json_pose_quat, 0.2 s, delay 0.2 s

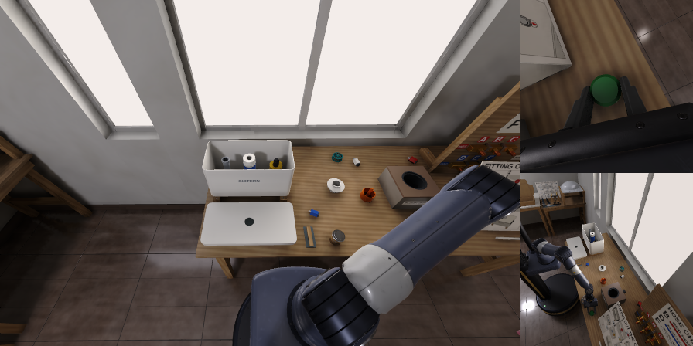R 329 -600 18, -11 -56 -82, -99 17 1, 39. Base. Camera 17 152 802, 63 0 -77, 0 -100 0
{"arm": {"position": [0.329, -0.600, 0.018], "rotation": [0.232, 0.617, -0.728, 0.189], "gripper": 0.039}, "base": [0.000, 0.000, 0.000]}

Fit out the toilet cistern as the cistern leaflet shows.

{"arm": {"position": [0.330, -0.600, 0.060], "gripper": 0.028}}
